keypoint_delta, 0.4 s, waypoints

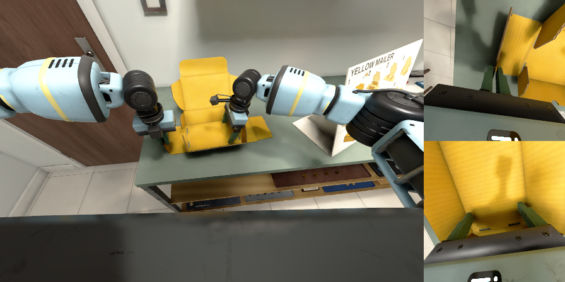R 66 453 368, -19 98 -3, -18 0 98, 98. L -168 413 285, -1 100 0, 98 1 19, 8. Base. Head -1 55. Camera 469, 0 82 57, 100 0 0

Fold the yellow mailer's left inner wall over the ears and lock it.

R500520499499500496498500505 L500501502493501499509501502 B500500500 E500499
